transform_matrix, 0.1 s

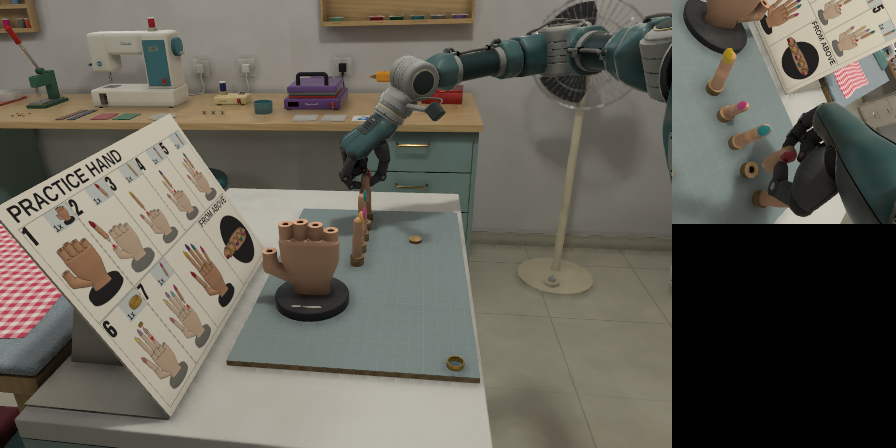R 521 -312 919, 6 -12 -99, 83 56 -2, 5, tips 18 32 107, 18 60 109, 6 44 66, -10 40 58, -21 40 53. Base. Camera 417 657 1290, 15 -90 -42, -99 -15 -3
matrix: -0.556 0.829 0.060 0.521 0.819 0.559 -0.125 -0.312 -0.137 -0.020 -0.990 0.919; gripper: 0.005; thumb: 0.018 0.032 0.107; index: 0.018 0.060 0.109; middle: 0.006 0.044 0.066; ring: -0.010 0.040 0.058; little: -0.021 0.040 0.053
base: 0.000 0.000 0.000

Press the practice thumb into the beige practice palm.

matrix: -0.410 0.912 0.033 0.532 0.902 0.410 -0.138 -0.290 -0.139 -0.027 -0.990 0.971; gripper: 0.000; thumb: 0.021 0.053 0.094; index: 0.023 0.038 0.094; middle: 0.006 0.044 0.063; little: -0.021 0.041 0.052
